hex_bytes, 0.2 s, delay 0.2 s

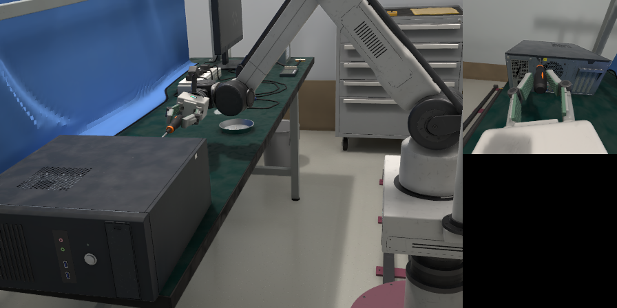R -159 410 1296, -22 0 -97, -95 -24 22, 27. Camera 563, -2 37 93, 100 6 0

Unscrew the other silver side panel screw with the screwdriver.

7F57F07FE7FE805300FFF
